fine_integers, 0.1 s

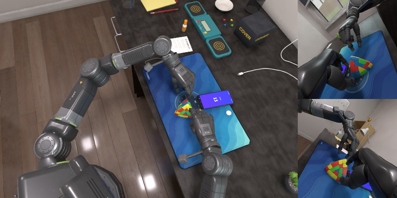R 672 171 80, 11 54 -84, 19 81 55, 24, tips 15 20 125, 15 74 126, 7 44 74, -10 40 66, -22 39 60. L 684 283 80, 10 -28 -95, -40 87 -30, 24, tips 15 -20 124, 15 -74 126, 6 -44 74, -10 -41 66, -21 -39 60. Camera 414 0 801, 16 38 -91, 94 -33 2
67220,17115,8041,3340,29478,8852,2406,1526,1997,12459,1506,7418,12581,658,4388,7380,-954,4018,6577,-2153,3859,5973,68419,28276,8030,-6485,29935,-4708,2417,1495,-1968,12426,1482,-7386,12569,607,-4384,7436,-975,-4064,6633,-2145,-3947,5950

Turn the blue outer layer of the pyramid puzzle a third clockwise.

66596,17332,8081,1798,28630,8856,2383,1511,2076,12438,1503,7419,12579,656,4392,7394,-955,4023,6587,-2129,3908,5936,68932,28197,7732,-8791,30592,-5254,2431,1482,-1943,12495,1463,-7407,12569,573,-4380,7381,-976,-4066,6595,-2128,-3947,5953
